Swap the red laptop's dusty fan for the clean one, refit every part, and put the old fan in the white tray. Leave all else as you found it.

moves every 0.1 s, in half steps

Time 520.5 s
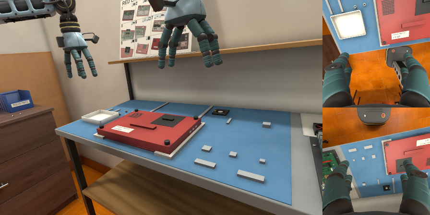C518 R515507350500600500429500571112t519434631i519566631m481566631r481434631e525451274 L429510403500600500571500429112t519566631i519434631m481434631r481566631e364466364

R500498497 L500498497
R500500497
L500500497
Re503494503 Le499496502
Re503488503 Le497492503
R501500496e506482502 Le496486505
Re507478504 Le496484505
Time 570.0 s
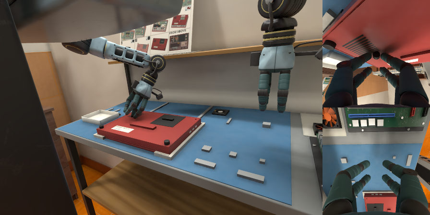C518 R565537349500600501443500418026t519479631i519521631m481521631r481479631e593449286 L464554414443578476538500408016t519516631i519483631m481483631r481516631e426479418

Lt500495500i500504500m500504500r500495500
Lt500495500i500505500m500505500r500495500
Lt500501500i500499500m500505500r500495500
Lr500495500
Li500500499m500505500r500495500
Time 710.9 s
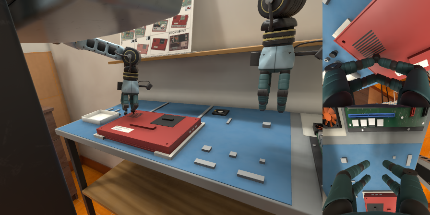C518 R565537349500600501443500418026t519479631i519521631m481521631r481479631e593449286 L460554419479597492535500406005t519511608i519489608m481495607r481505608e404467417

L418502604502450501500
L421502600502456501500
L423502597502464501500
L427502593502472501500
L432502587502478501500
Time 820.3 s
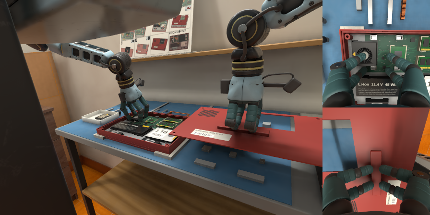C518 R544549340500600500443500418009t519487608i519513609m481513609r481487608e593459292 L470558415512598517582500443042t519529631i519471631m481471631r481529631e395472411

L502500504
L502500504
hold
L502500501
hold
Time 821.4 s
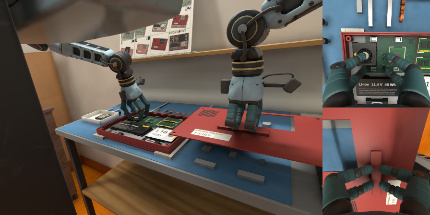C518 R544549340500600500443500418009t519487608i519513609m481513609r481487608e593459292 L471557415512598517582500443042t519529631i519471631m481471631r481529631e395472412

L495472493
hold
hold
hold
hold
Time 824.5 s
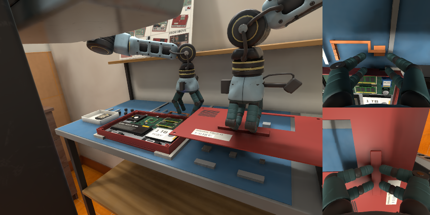C518 R544549339499600500443500418009t519487608i519513609m481513609r481487608e593459292 L522558413497600502582504443042t519529631i519471631m481471631r481529631e449482413

L498528499
L498534499
L497530497
L497520497500500500500
hold
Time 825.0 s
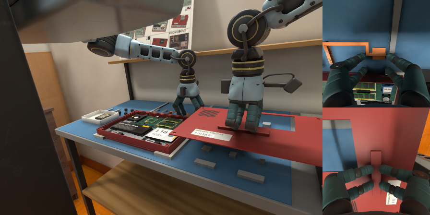C518 R544549339500600500443500418009t519487608i519513609m481513609r481487608e593459292 L522562413498600502582503443041t519528630i519471631m481471631r481529631e450484411

hold
Lt499501501
hold
Lt499502502
Lt500490501i500511500m500511500r500489500
Lt500497500i500507499m500507499r500494499
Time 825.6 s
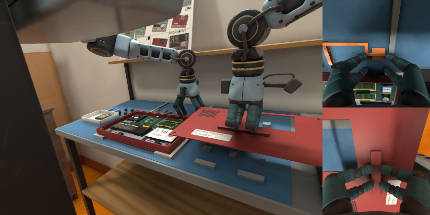C518 R544549339499600500443500418009t519487608i519513609m481513609r481487608e593459292 L523562413499600502582502443034t518526631i519475631m481475631r481524631e450484411

Lt500490498i500516496m500516496r500484496
Lt500483494i500524491m500523491r500476491
Lt500482495i500523491m500523491r500477491
hold
Lt500492498i500509497m500511496r500490496
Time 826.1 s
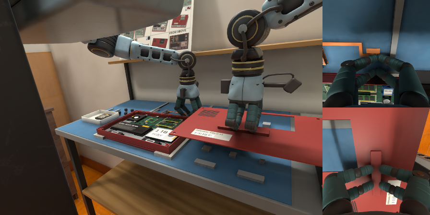C518 R544549340499600500443500418009t519487608i519513609m481513609r481487608e593459292 L522564413497600502582503443000t518509627i519497624m481494625r481506625e451485411

Lt500509505i500485507m500488506r500512506
hold
Lt500508503
Li500489504
Li500490504
Li500489503
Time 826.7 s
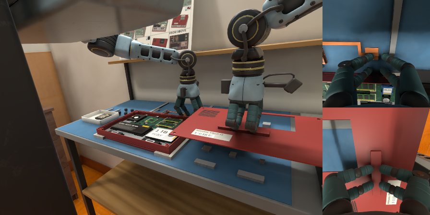C518 R544549339499600500443500418009t519487608i519513609m481513609r481487608e593459292 L522563413497600502582504443014t518518631i519488629m481483631r481517631e451484411

Rm500478475r500522477 Li500489503
Li500489503
Li500489503
hold
Li500489504
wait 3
L497500500500500500500
hold
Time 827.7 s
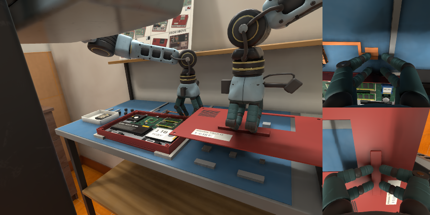C518 R544549339499600500443500418009t519487608i519513609m481513609r481487609e593459292 L523563413497600503582504443021t518518631i519481631m481482631r481517631e451484411

hold
hold
L497498500500500500500i500494501
Li500496501
hold
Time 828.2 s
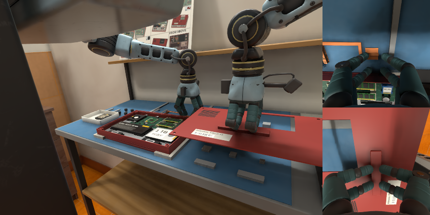C518 R544549340499600500443500418009t519487608i519513609m481513609r481487609e593459292 L523562413497600503582505443026t518518631i519476633m481482631r481517631e451484411

Li500499500
Li500501500
Lt500511500i500490499m500488500r500512500
Li500489498
Li500492498
Li500500499m500496500
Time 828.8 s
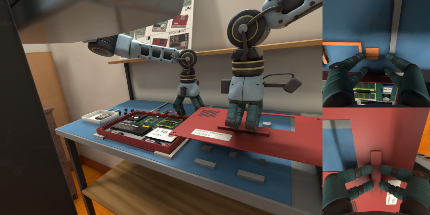C518 R544549340499600500443500418009t519487608i519513609m481513609r481487609e593459292 L522562413497600503582504443044t518527631i519467631m481472631r481528631e451484411

Li500503500
Lt500502501
L497502497i500502500
L496506499497500500500t500502501
Lt500502500
L494504501
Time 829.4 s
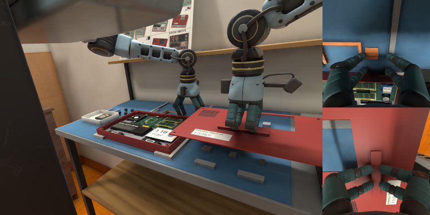C518 R544549339499600500443500418009t519487608i519513609m481513609r481487609e593459292 L523562413497600503582504443042t519528631i519470631m481471631r481529631e451484411

L494500501
L496492499
L496482499
L497470497
L497468497t500499500
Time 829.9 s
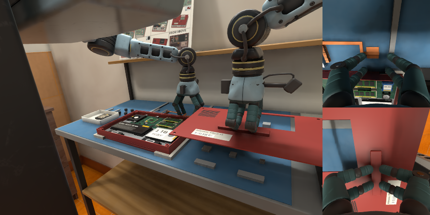C518 R544549340499600500443500418009t519487608i519513609m481513609r481487609e593459292 L522560413497600502582504442044t518530631i519470631m481471631r481529631e450483412

hold
hold
hold
hold
L495514503
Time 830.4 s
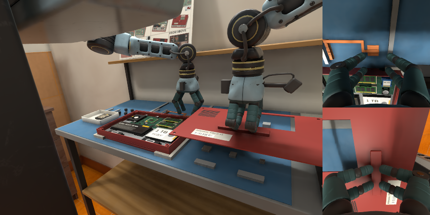C518 R544549340499600500443500418009t519487608i519513609m481513609r481487609e593459292 L522558413497600502582504443043t518529631i519470631m481471631r481529631e450482413

L491528505
L491534505
L493530502
hold
hold
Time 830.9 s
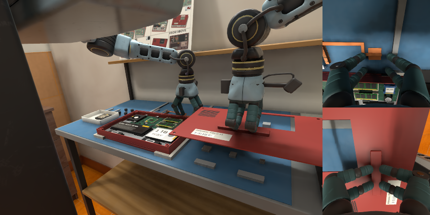C518 R544549339500600500443500418009t519487608i519513609m481513609r481487609e593459292 L521563414496600502582504443043t518529631i519470631m481471631r481529631e450484411

hold
Li500501500
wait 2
L498504499498502499500t500489500i500511501m500511500r500489500
Lt500496499i500506500m500507499r500493499
Lt500490497i500517496m500516495r500484495
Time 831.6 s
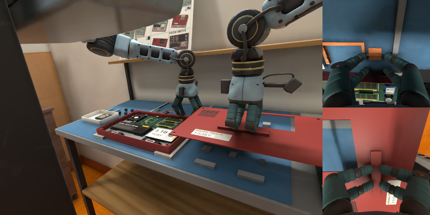C518 R544549339500600500443500418009t519487608i519513609m481513609r481487609e593459292 L521563414496600503582505442034t518523631i519472631m481477631r481523631e450484411

L498506499t500484494i500528490m500524490r500476490
Lt500483494i500528490m500524490r500476490
Lt500488496i500519493m500517493r500483493
Lt500493499i500509498m500511497r500490497
Lt500509504i500485507m500487506r500513506
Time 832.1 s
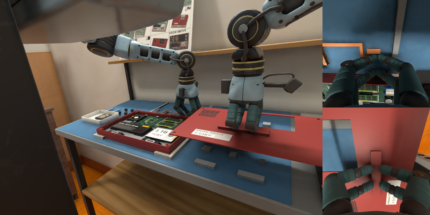C518 R545549340499600500443500418009t519487608i519513609m481513609r481487609e593459292 L521564414497600502581504442000t518509626i519497624m481495626r481506625e450484411

Lt500510505
hold
Li500491503
Li500492503r500502501
Li500492504
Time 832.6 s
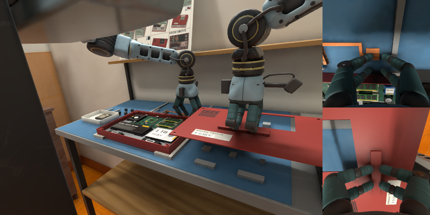C518 R545549339499600500443500418009t519487608i519513609m481513609r481487609e593459292 L521563414497600502581504442016t518518631i519486629m481482631r481518631e450484411

Li500491504
Li500491503
Li500490503
Li500490503
Li500490503
Li500490503
Li500490503
Li500490503
Li500490503
hold
L497500500500500500500
hold
Li500491502
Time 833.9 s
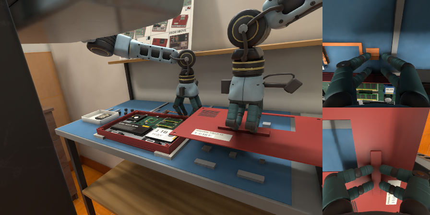C518 R544549339499600500443500418009t519487608i519513609m481513609r481487609e593459292 L522562414497600503581504442022t518518631i519480632m481482631r481519631e450484411

hold
L497498500i500494501
Li500496501
hold
Li500500501
Li500501500
Lt500511500i500490499m500489500r500510500
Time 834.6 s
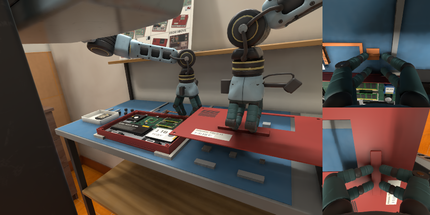C518 R544549339499600500443500418009t519487608i519513609m481513609r481487609e593459292 L522562414497600503581504442026t518518631i519476633m481482631r481519631e450484412

Li500489498
Li500489498r500509500
Li500499499
Li500504500
Li500505500
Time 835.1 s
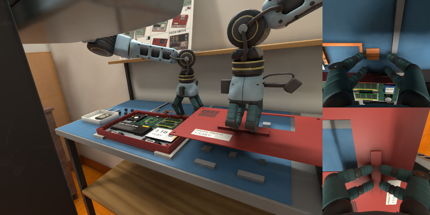C518 R544549339499600500443500418009t519487608i519513609m481513609r481487609e593459292 L522562414497600503581504442045t518529631i519468631m481471631r481529631e450484412

L497502497
L494506498
hold
L496502499
L496496499
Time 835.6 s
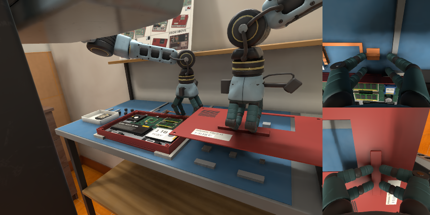C518 R544549339499600500443500418009t519487608i519513609m481513609r481487609e593459292 L521563414497600503581504442042t518529631i519471631m481471631r481529631e450484412

L496490499
L497480500
L498468499498498499500
L498468499
hold
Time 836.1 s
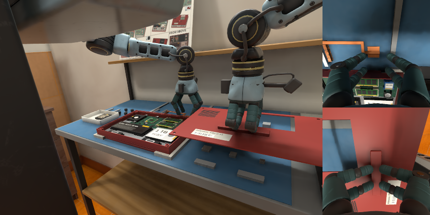C518 R544549339499600500443500418009t519487608i519513609m481513609r481487609e593459292 L521559414497600502582504442042t518529631i519471631m481471631r481529631e449482413

L497488500
hold
hold
hold
L494514501500502500500
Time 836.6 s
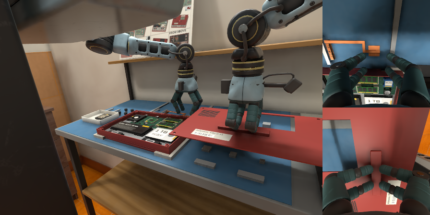C518 R544549339499600500443500418009t519487608i519513609m481513609r481487609e593459292 L521557414497600502582503442042t518529631i519471631m481471631r481529631e448482413

L492530501
L492536501
L493530502
L496520499
L497510500
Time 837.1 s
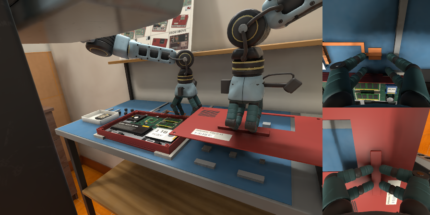C518 R544549339500600500443500418009t519487608i519513609m481513609r481487609e593459292 L520563414497600502581504442042t518529631i519471631m481471631r481529631e449484412

hold
hold
hold
Lt500489500i500511501m500511500r500489500
Lt500495499i500506500m500506499r500493499
Lt500489497i500516496m500516496r500484495
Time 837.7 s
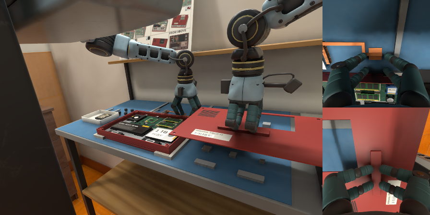C518 R544549339500600500443500418009t519487608i519513609m481513609r481487609e593459292 L520563414497600503581504442034t518523631i519473631m481477631r481523631e449484412

Lt500484494i500528491m500524491r500476490
Lt500484494i500528490m500524490r500476490
Lt500488496i500520493m500517493r500483493
Lt500493499i500509497m500510497r500490497
L497496497500500500500t500509505i500485507m500487506r500513506
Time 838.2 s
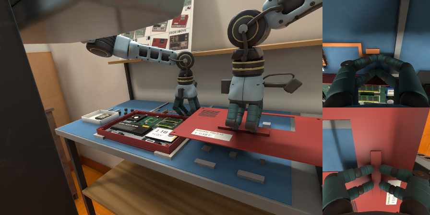C518 R545549340499600500443500418009t519487608i519513609m481513609r481487609e593459292 L520564414497600502581504442000t518509626i519497624m481494625r481505625e449484412

Lt500510505
hold
Li500490504
Lt500501500i500491504m500499501r500502501
Li500490504
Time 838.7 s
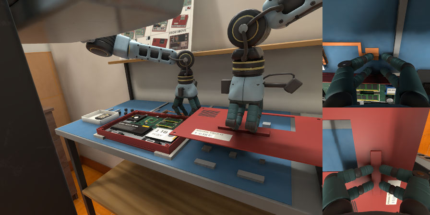C518 R545549339499600500443500418009t519487608i519513609m481513609r481487609e593459292 L521563414497600502581504442015t518518631i519487629m481482631r481518631e449484412

L494504501i500490503
Li500490503
Li500489503
Li500489503
Li500489503
Li500489503
Li500489503
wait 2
L493498502t500511500i500477502m500489500r500511500
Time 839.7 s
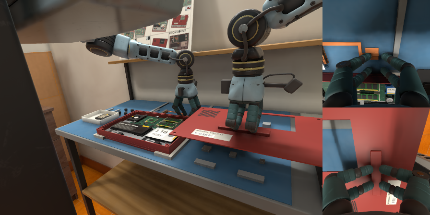C518 R544549339499600500443500418009t519487608i519513609m481513609r481487609e593459292 L521563414497600503581504442020t518518631i519482631m481482631r481518631e449484412

L493492502i500475501
L492486504i500476500
L492482504i500490499
L489482504i500506499
L488484506i500512500
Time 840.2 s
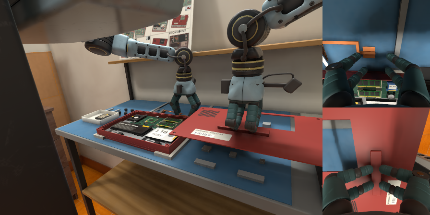C518 R544549340499600500443500418009t519487608i519513609m481513609r481487609e593459292 L519560415497600502581504442051t518529631i519462631m481472632r481529631e448483413

L485488509i500511500
L484490510
hold
L492494504
hold
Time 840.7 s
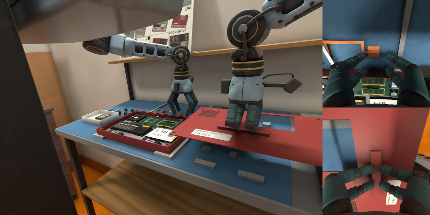C518 R544549340499600500443500418009t519487608i519513609m481513609r481487609e593459292 L517559417497600502581504442043t518529631i519470632m481471632r481529631e445482414

hold
hold
hold
L487510507500502500500
L476522514
L476528514500502500500
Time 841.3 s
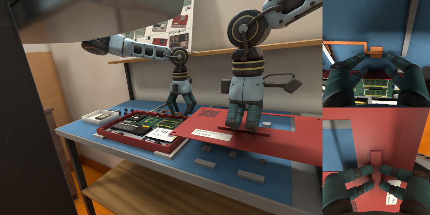C518 R544549339499600500443500418009t519487608i519513609m481513609r481487609e593459292 L515561418497600502581504441043t518529631i519470632m481471632r481529631e444482414

L484528507
L493518502
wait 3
L498500499
hold
Lt500489500i500512500m500506500r500489500
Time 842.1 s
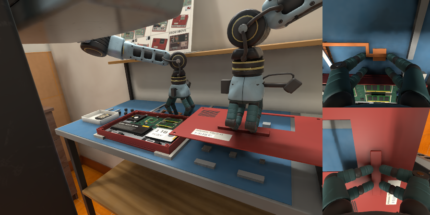C518 R544549339499600500443500418009t519487608i519513609m481513609r481487609e593459292 L514564419497600502580504441043t518529631i519470632m481471632r481529631e443483414

hold
Lt500501500i500500499m500506500r500495500
Lm500506500r500496500
Lt500494499i500509498m500505499r500495499
Lt500489498i500514497m500508497r500491497
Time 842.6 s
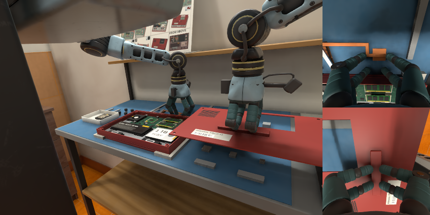C518 R544549339499600500443500418009t519487608i519513609m481513609r481487609e593459292 L514564419497600502580504441039t518527631i519472631m481480631r481519631e443483414

hold
hold
Lt500494499i500510498m500504499r500495499
Lt500493498i500512497m500505499r500495499
hold
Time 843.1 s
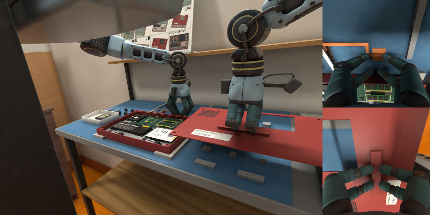C518 R544549339499600500443500418009t519487608i519513609m481513609r481487609e593459292 L514563419497600502580504441027t518521631i519478631m481487628r481510628e443483414

Lt500491497i500515496m500505498r500496498
Lt500490497i500516495m500505498r500496498
Lt500489497i500517495m500505498r500495498
L496502499t500488496i500518494m500504498r500495498
L496500499i500520493m500505498r500495498
Lt500487495i500521492m500506497r500494497
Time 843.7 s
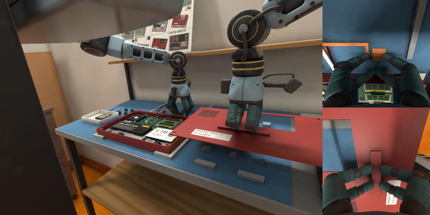C518 R544549339499600500443500418009t519487608i519513609m481513609r481487609e593459292 L514563419497600502580504441027t518521631i519478631m481492627r481505626e443483414

L498500499t500486495i500522492m500507497r500493497
L498498499t500485495i500523491m500508496r500492496
L500498497t500484495i500525491m500509496
L500496497t500483494i500526490m500510495r500491495
L500492497
L501490496
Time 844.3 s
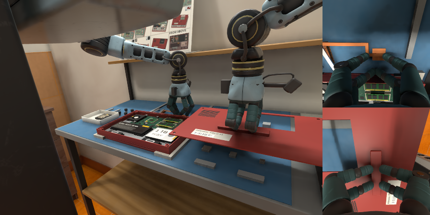C518 R544549340499600500443500418009t519487608i519513609m481513609r481487609e593459292 L515562418497600502580504441027t518520631i519478631m481493627r481505626e444483414

hold
Lt500485494i500525490m500508496r500492496
Lt500486495i500524491m500507497r500493497
Li500523491r500494497
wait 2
L500498497
L503496497
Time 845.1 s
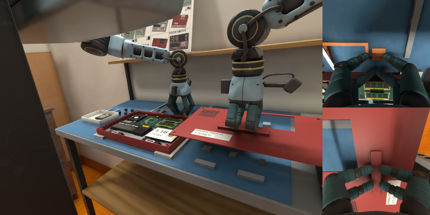C518 R544549340499600500443500418009t519487608i519513609m481513609r481487609e593459292 L515562418497600502580504441027t518520630i519477631m481493627r481505626e444483414

L505494494
L509492492
L508486491
L505478494
L501462496
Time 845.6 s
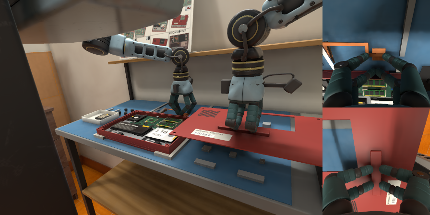C518 R544549339499600500443500418009t519487608i519513609m481513609r481487609e593459292 L517559417497600502581504441027t518520630i519477631m481493627r481505626e445482414

L495448496
L471440492
L443442487
L413456480498498499500
L394474475
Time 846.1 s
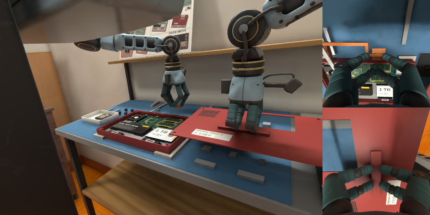C518 R544549339499600500443500418009t519487608i519513609m481513609r481487609e593459292 L508549415498600502581503441027t518520630i519477631m481493627r481505626e436478418

L381490472497498497500
L379498471
L382504471497498497500
L391508473
L418520480
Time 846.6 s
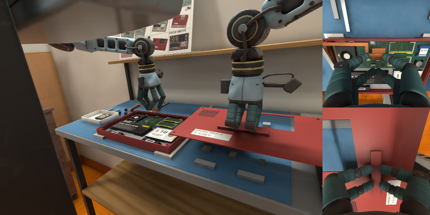C518 R544549340499600500443500418009t519487608i519513609m481513609r481487609e593459292 L485549410501600501582500442027t518520630i519477631m481493627r481505626e413475418

L450530485
L477526494
hold
hold
hold
hold
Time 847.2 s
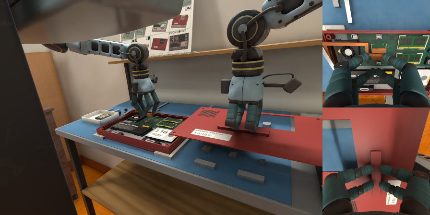C518 R544549340500600500443500418009t519487608i519513609m481513609r481487609e593459292 L481553409500600500582500442027t518520630i519477631m481493627r481505626e408475416

L500490497
L501482498
L510478500
L522480502
L539486506
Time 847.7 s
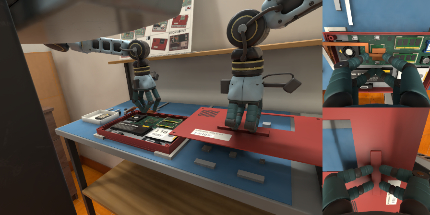C518 R544549340500600500443500418009t519487608i519513609m481513609r481487609e593459292 L483550409500600500582500442027t518520630i519477631m481493627r481505626e409475417

L555494509
L567498513
L575498515
L580498516
L583498516
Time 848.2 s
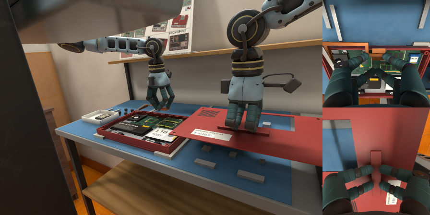C518 R544549340500600500443500418009t519487608i519513609m481513609r481487609e593459292 L497550412499600500582501442027t518520630i519477631m481493627r481505626e421477418

L581500514
L581500514
L578502515
L572506513
L556516510
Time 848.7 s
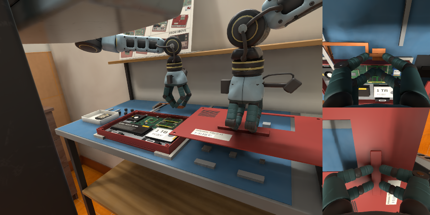C518 R544549340500600500443500418009t519487608i519513609m481513609r481487609e593459292 L513551415499600500582501442027t518520630i519477631m481493627r481505626e437479417

L541528507
L523540503
L509544502
L501540498
L497530500
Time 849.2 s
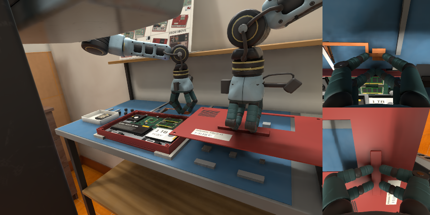C518 R544549339500600500443500418009t519487608i519513609m481513609r481487609e593459292 L518558416499600500582501442027t518520630i519477631m481493627r481505626e444482414

L496522499
L497514497
L497508497
hold
L500500497
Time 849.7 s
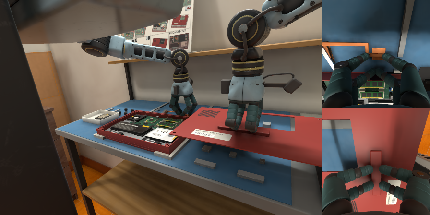C518 R544549339499600500443500418009t519487608i519513609m481513609r481487609e593459292 L517561416500600500582501442027t518520630i519477631m481493627r481505626e444483414

L503498497
L505498494
L508498494
L510498490
L510498490
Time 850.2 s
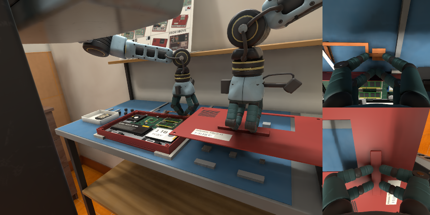C518 R544549340499600500443500418009t519487608i519513609m481513609r481487609e593459292 L519561415500600501582501442027t518520630i519477631m481493627r481505626e446484413

L510498490
L509500492
hold
hold
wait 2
L497500497501500498500
